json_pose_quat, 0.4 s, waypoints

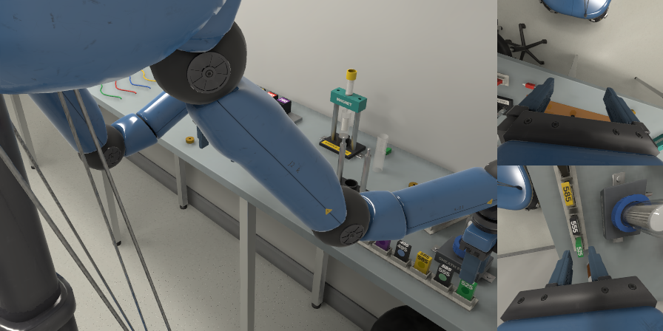R 513 -526 86, 0 0 -100, 99 -16 0, 32. L 502 117 131, 0 0 -100, 0 100 0, 94. Base. Camera -329 -596 824, 66 49 -56, 60 -80 0
{"right": {"position": [0.513, -0.526, 0.086], "rotation": [0.000, -0.763, -0.647, 0.000], "gripper": 0.032}, "left": {"position": [0.502, 0.117, 0.131], "rotation": [0.000, 0.000, -1.000, 0.000], "gripper": 0.094}, "base": [0.000, 0.000, 0.000]}

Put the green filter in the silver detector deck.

{"right": {"position": [0.512, -0.528, 0.052], "rotation": [-0.001, -0.764, -0.645, 0.000]}, "left": {"position": [0.502, 0.118, 0.131]}}
